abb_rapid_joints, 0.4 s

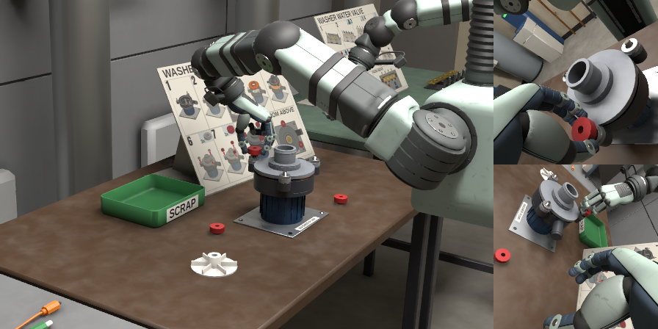R joints 169 51 12 118 24 -37 -83, 424 -245 175, -1 0 -100, 47 88 0, 53, tips 13 6 105, 20 72 106, 6 72 105, -9 34 55. L joints 120 2 36 60 -8 -85 -111, 501 10 138, -1 0 -100, 80 60 0, 24, tips 11 -21 105, 20 -57 105, 5 -58 106, -8 -34 55. Torso joints 657. Base. Camera -330 1405 643, 49 -81 -32, -85 -53 3
T_ROB_R: MoveAbsJ [168.9,51.1,12.4,118.0,23.8,-36.9,-83.0], vmax, fine, tool0;
T_ROB_R: g_MoveTo 53.5;
T_ROB_R: Set_thumb [12.6,6.1,104.7];
T_ROB_R: Set_index [19.9,72.2,105.8];
T_ROB_R: Set_middle [5.6,72.2,105.1];
T_ROB_R: Set_ring [-8.9,33.9,54.9];
T_ROB_L: MoveAbsJ [119.7,1.5,35.7,60.5,-7.8,-85.1,-111.5], vmax, fine, tool0;
T_ROB_L: g_MoveTo 24.2;
T_ROB_L: Set_thumb [11.5,-20.7,104.7];
T_ROB_L: Set_index [20.0,-57.1,105.5];
T_ROB_L: Set_middle [4.9,-57.8,105.8];
T_ROB_L: Set_ring [-8.2,-33.7,55.3];
Set_torso [656.8];
Set_base [0.0,0.0,0.0];

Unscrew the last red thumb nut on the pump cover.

T_ROB_R: MoveAbsJ [168.9,51.2,12.2,117.9,23.8,-37.0,-83.2], vmax, fine, tool0;
T_ROB_R: g_MoveTo 53.9;
T_ROB_R: Set_thumb [12.7,5.5,104.7];
T_ROB_R: Set_index [19.9,72.4,105.8];
T_ROB_R: Set_middle [5.5,72.4,105.1];
T_ROB_R: Set_ring [-8.9,33.8,55.0];
T_ROB_L: MoveAbsJ [128.7,19.2,46.0,91.8,12.9,-38.5,-79.7], vmax, fine, tool0;
T_ROB_L: g_MoveTo 7.3;
T_ROB_L: Set_thumb [15.2,-35.9,100.3];
T_ROB_L: Set_index [18.8,-48.8,103.2];
T_ROB_L: Set_middle [5.0,-48.4,102.5];
T_ROB_L: Set_ring [-8.2,-33.8,51.2];
Set_base [-0.1,0.1,0.0];
